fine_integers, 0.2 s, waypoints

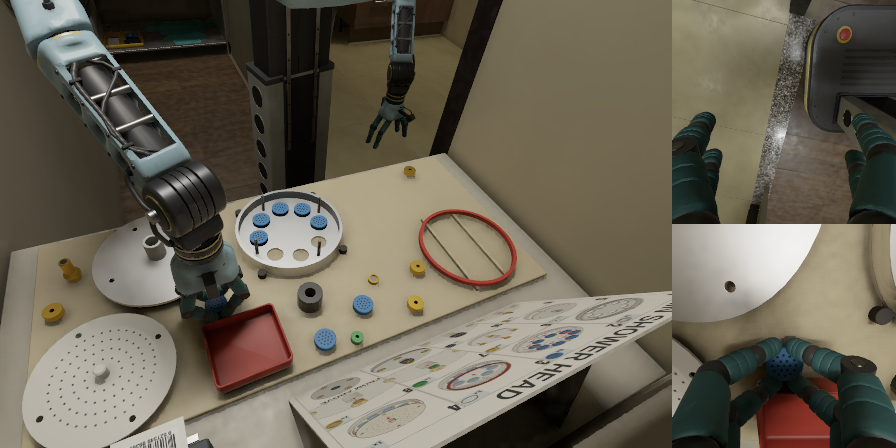R 410 -459 836, 0 0 -100, 20 98 0, 2, tips 19 -9 129, 19 9 128, -19 11 129, -19 -9 129. L 0 309 640, 0 0 -100, 0 -100 0, 112, tips 19 66 131, 19 -66 131, -19 -66 131, -19 66 131. Base. Camera 743 -527 1358, -52 45 -73, 59 80 8
41008,-45922,83643,3089,31224,11,202,1874,-903,12925,1857,919,12842,-1857,1070,12944,-1857,-913,12940,-22,30936,63977,-31408,-6,39,11170,1857,6611,13104,1857,-6611,13102,-1857,-6610,13103,-1857,6615,13101,0,0,0

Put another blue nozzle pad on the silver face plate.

40940,-45289,85970,3428,31191,21,0,1848,-659,12826,1857,454,12660,-1857,228,12632,-1857,-250,12674,-11,30925,63983,-31416,-7,27,11170,1857,6612,13103,1857,-6612,13102,-1857,-6612,13102,-1857,6616,13100,-10,-3,1
